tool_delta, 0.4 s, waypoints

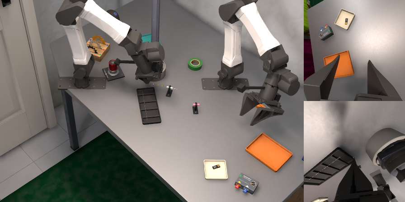R 14 1371 1332, 40 91 9, 26 -21 94, 0. L 383 1299 1089, -27 86 -44, -31 35 88, 75. Camera 1410, 2 74 67, 100 -3 0

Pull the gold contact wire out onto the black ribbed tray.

R547502478500500501500
